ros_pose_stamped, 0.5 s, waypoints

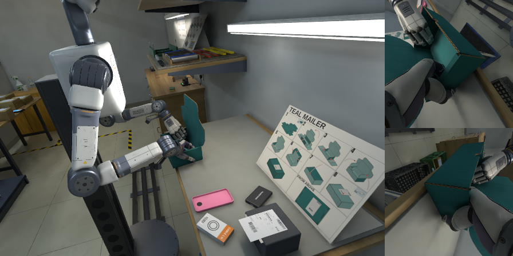R 380 -105 935, 70 0 -72, -10 99 -10, 3, tips 16 33 123, 22 52 124, 8 51 126, -13 50 121, -27 51 108. L 362 114 937, 41 16 -90, -9 99 14, 20, tips 15 -32 123, 21 -68 124, 4 -66 125, -13 -64 122, -28 -66 109. Base. Camera 223 -960 1540, 18 87 -45, 96 -26 -11
right_pose: {position: {x: 0.3798, y: -0.1046, z: 0.9352}, orientation: {x: -0.066, y: 0.924, z: -0.027, w: 0.376}}
right_gripper: {position: 0.0031}
right_thumb: {thumb_x: 0.0161, thumb_y: 0.0333, thumb_z: 0.1235}
right_index: {index_x: 0.0215, index_y: 0.0515, index_z: 0.1244}
right_middle: {middle_x: 0.0080, middle_y: 0.0512, middle_z: 0.1258}
right_ring: {ring_x: -0.0128, ring_y: 0.0500, ring_z: 0.1211}
right_little: {little_x: -0.0267, little_y: 0.0507, little_z: 0.1083}
left_pose: {position: {x: 0.3625, y: 0.1142, z: 0.9372}, orientation: {x: -0.028, y: 0.974, z: 0.075, w: 0.213}}
left_gripper: {position: 0.0195}
left_thumb: {thumb_x: 0.0152, thumb_y: -0.0323, thumb_z: 0.1229}
left_index: {index_x: 0.0207, index_y: -0.0677, index_z: 0.1244}
left_middle: {middle_x: 0.0039, middle_y: -0.0659, middle_z: 0.1248}
left_ring: {ring_x: -0.0126, ring_y: -0.0643, ring_z: 0.1218}
left_little: {little_x: -0.0278, little_y: -0.0663, little_z: 0.1092}
base: {forward: 0.0000, left: 0.0000, turn_left: 0.000}

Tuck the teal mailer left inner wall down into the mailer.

right_pose: {position: {x: 0.3816, y: -0.1050, z: 0.9274}, orientation: {x: -0.069, y: 0.921, z: -0.026, w: 0.383}}
right_gripper: {position: 0.0000}
right_thumb: {thumb_x: 0.0197, thumb_y: 0.0700, thumb_z: 0.1052}
right_index: {index_x: 0.0192, index_y: 0.0336, index_z: 0.1154}
right_middle: {middle_x: 0.0055, middle_y: 0.0388, middle_z: 0.1185}
right_ring: {ring_x: -0.0118, ring_y: 0.0459, ring_z: 0.1192}
right_little: {little_x: -0.0267, little_y: 0.0505, little_z: 0.1083}
left_pose: {position: {x: 0.3630, y: 0.1160, z: 0.9365}, orientation: {x: -0.037, y: 0.975, z: 0.044, w: 0.213}}
left_gripper: {position: 0.0000}
left_thumb: {thumb_x: 0.0199, thumb_y: -0.0684, thumb_z: 0.1070}
left_index: {index_x: 0.0202, index_y: -0.0476, index_z: 0.1186}
left_middle: {middle_x: 0.0046, middle_y: -0.0506, middle_z: 0.1210}
left_ring: {ring_x: -0.0126, ring_y: -0.0586, ring_z: 0.1219}
left_little: {little_x: -0.0279, little_y: -0.0606, little_z: 0.1092}
base: {forward: 0.0000, left: 0.0001, turn_left: 0.000}
